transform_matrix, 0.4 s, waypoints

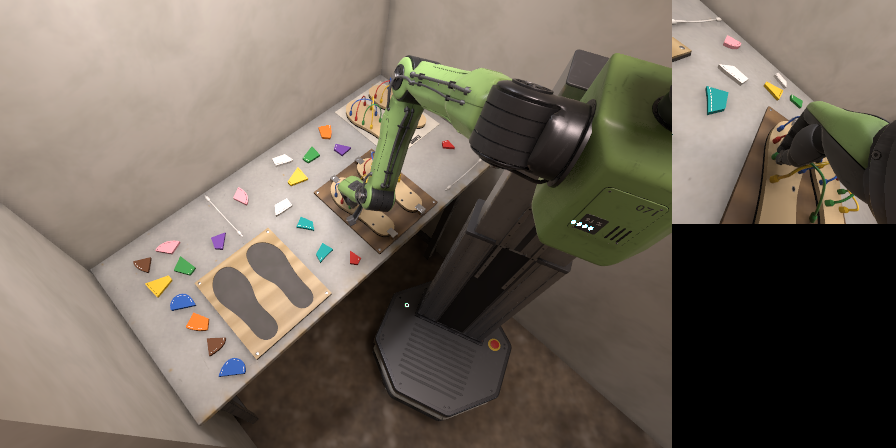R -64 -459 55, -15 1 -99, -48 -88 6, 0, tips 13 40 126, 17 54 126, 6 44 66, -10 42 59. Base. Camera 555 -218 1105, -45 -21 -87, -44 90 1
matrix: 0.866 -0.478 -0.148 -0.064 -0.481 -0.876 0.011 -0.459 -0.135 0.061 -0.989 0.055; gripper: 0.000; thumb: 0.013 0.040 0.126; index: 0.017 0.054 0.126; middle: 0.006 0.044 0.066; ring: -0.010 0.042 0.059
base: 0.000 0.000 0.000

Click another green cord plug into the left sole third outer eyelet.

matrix: 0.868 -0.474 -0.147 -0.064 -0.477 -0.879 0.013 -0.462 -0.136 0.059 -0.989 0.048; thumb: 0.015 0.051 0.122; index: 0.018 0.043 0.123; middle: 0.006 0.044 0.067
